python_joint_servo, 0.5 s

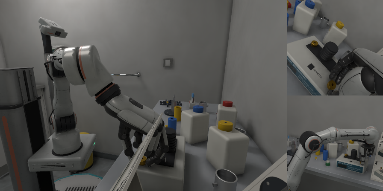R joints 57 19 74 10 78 -84, 499 -465 954, 0 0 -100, 100 -6 0, 26, tips 21 41 177, 34 90 178, 9 87 178, -14 61 80, -32 60 72. Torso joints 293. Base. Camera 488 -845 1224, 4 97 -23, 100 -4 0
arm.servo_j([1.003, 0.339, 1.299, 0.174, 1.364, -1.467])
arm.gripper.move(0.026)
arm.move_thumb(0.021, 0.041, 0.177)
arm.move_index(0.034, 0.090, 0.178)
arm.move_middle(0.009, 0.087, 0.178)
arm.move_ring(-0.014, 0.061, 0.080)
arm.move_little(-0.032, 0.060, 0.072)
torso.move(0.293)
base.move(0.000, 0.000, 0.000)

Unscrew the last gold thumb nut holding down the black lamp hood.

arm.servo_j([0.965, 0.333, 1.148, 0.072, 1.492, -1.386])
arm.gripper.move(0.037)
arm.move_thumb(0.022, 0.037, 0.177)
arm.move_index(0.034, 0.096, 0.178)
arm.move_middle(0.009, 0.096, 0.178)
arm.move_ring(-0.014, 0.057, 0.093)
arm.move_little(-0.031, 0.056, 0.083)
